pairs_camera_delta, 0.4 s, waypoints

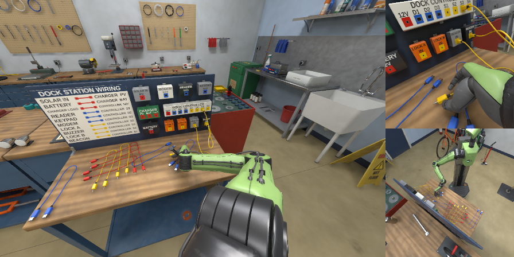R -105 152 776, -63 35 70, 53 -47 71, 16, tips 15 25 125, 15 69 125, 6 44 74, -10 40 66. Base. Head -60 36. Camera 607, 0 -81 -58

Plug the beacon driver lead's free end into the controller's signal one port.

position x=-16 y=+7 z=+19 rotation rx=-0.9 ry=-0.2 rz=-0.4 grip=-1 thumb thumb_x=+0 thumb_y=+1 thumb_z=+0 index index_x=+0 index_y=-1 index_z=+1 middle middle_x=+0 middle_y=+0 middle_z=+0 ring ring_x=+0 ring_y=+0 ring_z=+0 | base forward=+0 left=+0 turn_left=+0.1
